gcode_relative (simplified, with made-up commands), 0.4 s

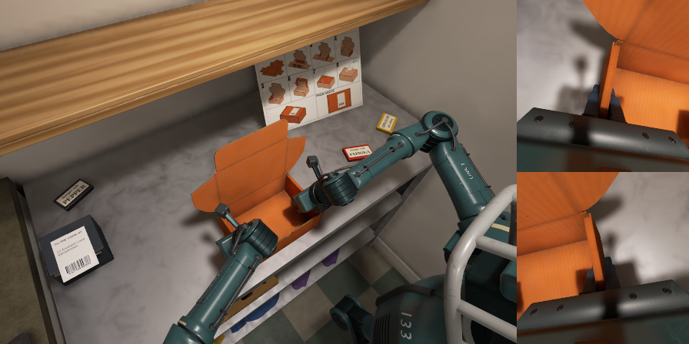R 473 -100 24, 51 -7 -86, -13 -99 0, 9. L 502 122 25, 51 -6 -86, -12 -99 0, 13. Base. Camera 218 325 751, 44 -44 -79, -67 -74 4

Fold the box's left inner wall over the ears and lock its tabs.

T1 G91 G1 X0.0 Y0.0 Z0.0 A0.0 B0.0 C0.0 S0.0
T2 G91 G1 X0.0 Y0.9 Z0.8 A0.2 B0.1 C0.0 S8.1
